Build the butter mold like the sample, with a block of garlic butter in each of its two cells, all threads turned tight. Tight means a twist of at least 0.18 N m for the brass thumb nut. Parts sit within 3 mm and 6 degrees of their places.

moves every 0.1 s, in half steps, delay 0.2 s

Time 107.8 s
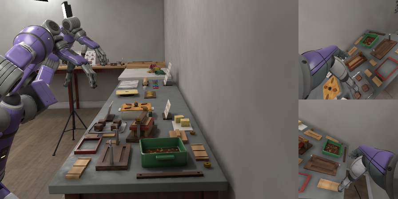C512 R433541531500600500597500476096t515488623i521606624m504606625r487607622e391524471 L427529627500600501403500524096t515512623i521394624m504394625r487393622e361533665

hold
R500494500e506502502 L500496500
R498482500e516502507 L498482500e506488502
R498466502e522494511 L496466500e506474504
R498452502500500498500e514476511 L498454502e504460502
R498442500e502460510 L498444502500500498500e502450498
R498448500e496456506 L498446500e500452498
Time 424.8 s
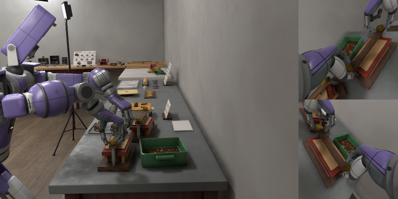C512 R463593518498600501592501539033t515524624i523573625m506571625r490540566e381548464 L467593570501600500410500544033t515476624i523429625m506428625r490460565e420555652

R500498498 L500500500500460500500t500502501r500500501e507490472
R500498496t500501500i500498500m500497500 L500500500500458500500t500500501i500501500m500502500
Rt500504500i500496500m500494499 L500498502500458500500t500497500i500504500m500504500
Ri500496500 L500500500502462500500t500495500m500504500
R500500500500500498500t500504500i500496500m500495500 L500500500500472500500t500495500i500504500m500504500
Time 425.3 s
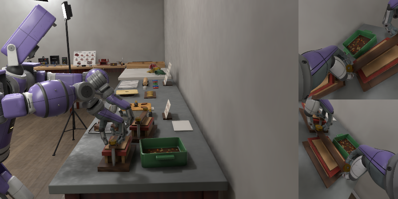C512 R463593518498600501592501539031t515524624i523570625m506569626r490540566e381548464 L467592570500600500400500508031t515476625i523430625m506430625r490460566e422553645

R500500502498500498500t500503500i500496500m500496500 L500500500500484502500t500501500i500504500m500504500
R500500502498500498500t499499500i500496500 Li500504500m500504500
Rt500501500i500500499m500499500 Lt500497499i500499500m501500500
Rt500506499i500499500m500498499r500500498 L500500500500500500500t501491498i500500499m500501499r500500498
R498500500t501512497i500498499m500497498r500500497 Lr500500497
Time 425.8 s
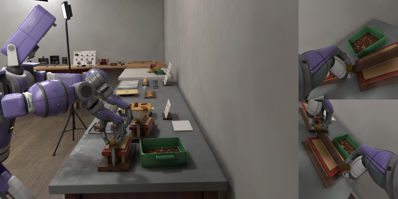C512 R463592518500600500592500539023t515526624i524565625m506564625r490540566e381548464 L467592570499600500400499490024t515475625i523436625m506436625r490460566e423553640

Ri499496499m500496498 Lt501493499i500501500
Rt501511497i499494499m500494498r500500497 Lm500502499r500500497
R500502500t502516496i499491498m500490497r500500497 L502502500t501489497i499504499m500505498r500500497
R500506500t502518495 L502506500t502482495i499507498m500508497
R500510500t502519494i499491497m500490496r500500497 L502510500t502476492i499510497m500510496r500500497
R500514500t502520494i498490497m500490496 L502514500t502474491i499510497m499511496
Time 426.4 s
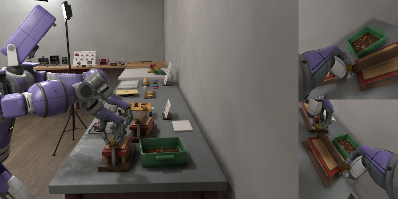C512 R463593518500600500592500539020t515529624i524564625m506563625r490541562e380548464 L467592570499600500400499490022t515472624i523435625m506435625r490460562e423553640

R500514500t502523492i498489496m499488495r500501497 Lt503473490i499510497r500499497
Rt503526491i498488497m499487495r500501497 Lm499511496
Rt503527490i498487496m499487494 L502512502r500499498
Rr500501498 Lt502474490r500499498
Ri498488496
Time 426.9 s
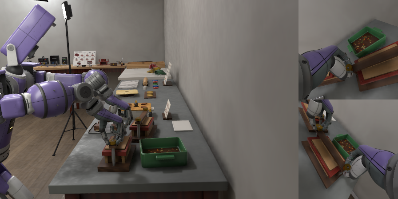C512 R463593518501600500592499539019t515529624i524563625m506562625r490541559e380548464 L467593570500600500400500490019t515470624i524437624m505436624r490459558e423554640

Rt504526491m501488495r500501499
L502512502500510502500
Rt504525491i498489496 L502512502500530502500
R500514500t503524491m499489495 L502512502500546502500
L502510500500552500500
L502512500500552500500
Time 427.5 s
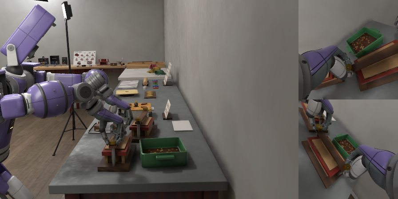C512 R463593518501600500592499539018t515529624i524563625m506562625r490543556e380548464 L467593570499600500400499499018t515470624i524437624m505436624r490458556e422554642

R500512500 L502512500500552502500
L502512500500552502500
Rt504525491m501488496 L502512500500552502500
L502510500500552500500
L502512500500554500500
